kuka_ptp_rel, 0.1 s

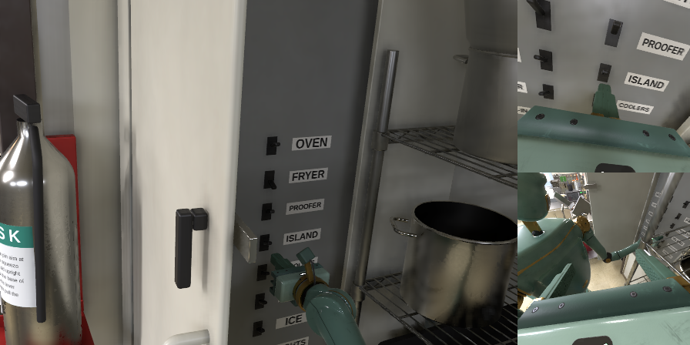R joints 85 25 -25 90 -89 120 -75, 332 -90 1771, -37 84 -39, 87 47 18, 110. L joints 30 1 36 86 139 24 9, 568 580 1421, 71 71 2, 71 -71 -1, 0. Torso joints 716. Camera -428 331 1957, 91 28 -32, 31 -95 7

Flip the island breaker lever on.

L: PTP_REL {A1 -0.63, A2 0.16, A3 -0.47, A4 0.72, A5 0.55, A6 0.53, A7 -0.21}
